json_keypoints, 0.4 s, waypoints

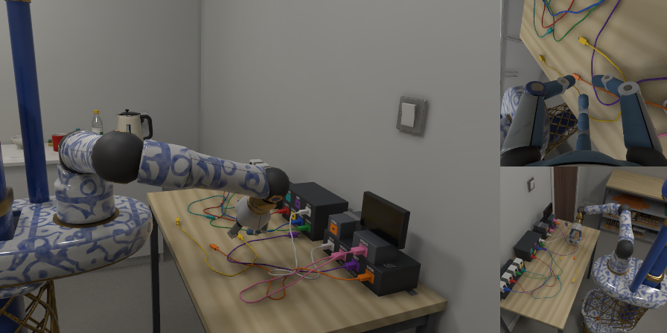R 439 -138 96, 2 70 -71, -1 -71 -70, 30, tips 0 -23 147, 20 11 147, -20 11 147. Base. Camera 59 -1051 547, 38 88 -27, 92 -39 4
{"arm": {"points": [437.2, -222.0, 181.8, 439.4, -120.0, 113.7, 438.8, -155.9, 78.5], "thumb": [0.0, -23.4, 146.9], "index": [20.2, 11.4, 146.9], "middle": [-19.9, 11.3, 146.7]}, "base": [0.0, 0.0, 0.000]}

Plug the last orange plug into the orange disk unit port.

{"arm": {"points": [434.2, -185.0, 146.0, 406.4, -86.4, 78.6, 415.6, -121.3, 42.9], "thumb": [0.0, -23.6, 147.0], "index": [20.5, 11.5, 147.0], "middle": [-20.3, 11.6, 147.0]}}
